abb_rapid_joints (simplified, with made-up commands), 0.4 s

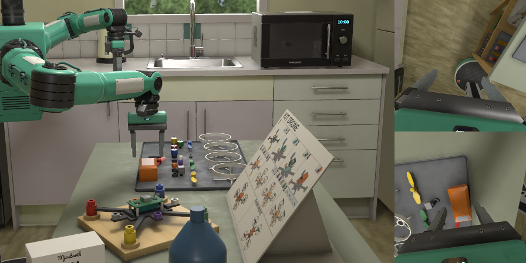R joints 84 80 -92 128 -96 85 146, 422 -383 869, -1 -1 -100, -99 14 1, 68. L joints 107 65 -90 130 106 -97 66, 418 277 1023, 0 0 -100, 0 -100 0, 110. Torso joints 566. Base. Camera 158 -2013 1341, 24 94 -24, 97 -25 -1
T_ROB_R: MoveAbsJ [84.0,80.0,-91.8,127.5,-95.7,85.1,146.1], v10, fine, tool0;
T_ROB_R: g_MoveTo 67.8;
T_ROB_L: MoveAbsJ [107.0,65.1,-89.8,130.2,105.7,-97.2,66.2], v10, fine, tool0;
T_ROB_L: g_MoveTo 110.0;
Set_torso [565.6];
Set_base [0.0,0.0,0.0];

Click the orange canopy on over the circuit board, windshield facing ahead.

T_ROB_R: MoveAbsJ [83.4,79.2,-91.7,127.8,-96.1,84.4,147.7], v30, fine, tool0;
Set_base [0.0,0.2,0.0];
